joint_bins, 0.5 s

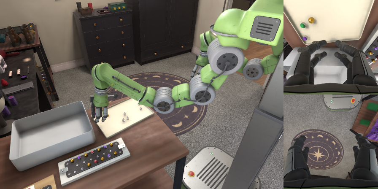R joints -11 -53 93 79 105 165 26, 362 -141 61, 0 0 -100, 0 100 0, 126, tips 18 -74 147, 18 74 147, -18 74 147, -18 -74 147. L joints 40 20 33 69 115 142 67, 474 574 62, 5 25 -97, -97 23 1, 21, tips 19 19 147, 18 -19 147, -18 -19 147, -18 19 147. Torso joints 621. Base. Camera -209 836 705, 63 -51 -59, -65 -76 -4

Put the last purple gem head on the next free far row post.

128 127 128 129 128 128 128 255 128 128 128 128 128 128 128 128 128 128 128 128 108 185 82 90 155 84 182 44 128 128 128 128 128 128 128 128 128 128 128 128 128 128 128 128
